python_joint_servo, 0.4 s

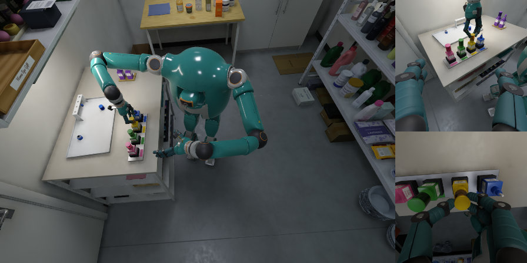R joints 62 95 -40 130 104 -90 -149, 329 -319 990, -5 2 -100, -93 -37 4, 19, tips 0 -18 144, 12 18 146, -12 18 146. L joints 71 47 -34 96 -62 70 -140, 458 -6 1098, -16 -87 -47, -97 22 -8, 126, tips 0 75 145, 12 -74 147, -12 -74 147. Torso joints 467. Base. Camera 793 305 1874, -48 -21 -85, -32 95 -5
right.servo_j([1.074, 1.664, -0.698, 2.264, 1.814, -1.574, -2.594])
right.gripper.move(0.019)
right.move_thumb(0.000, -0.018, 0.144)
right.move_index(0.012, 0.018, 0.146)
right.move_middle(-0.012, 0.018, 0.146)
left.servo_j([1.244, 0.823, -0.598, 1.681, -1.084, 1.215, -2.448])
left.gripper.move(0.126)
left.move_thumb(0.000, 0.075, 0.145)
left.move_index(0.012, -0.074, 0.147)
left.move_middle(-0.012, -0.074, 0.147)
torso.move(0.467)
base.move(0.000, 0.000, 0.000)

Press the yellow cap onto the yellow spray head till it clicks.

right.servo_j([1.070, 1.663, -0.700, 2.264, 1.811, -1.570, -2.594])
right.gripper.move(0.005)
right.move_thumb(0.000, 0.000, 0.136)
right.move_index(0.012, 0.003, 0.140)
right.move_middle(-0.012, 0.000, 0.139)
